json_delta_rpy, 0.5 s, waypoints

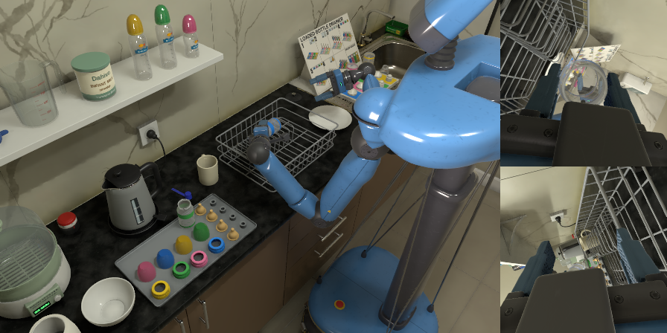R 552 -180 199, 62 71 -34, -24 -25 -94, 80. L 511 189 206, 56 -77 -29, 29 -15 95, 56. Base. Camera -331 1143 1152, 52 -54 -66, -73 -69 -1

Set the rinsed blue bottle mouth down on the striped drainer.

{"right": {"position": {"x": -76.1, "y": 70.2, "z": 12.1}, "rotation": {"roll": 14.8, "pitch": 5.1, "yaw": 6.4}}, "left": {"position": {"x": -43.7, "y": -119.5, "z": 6.9}, "rotation": {"roll": -11.0, "pitch": 3.5, "yaw": -6.4}, "grip": 0.47}, "base": {"forward": 0.0, "left": -0.2, "turn_left": 0.0}}
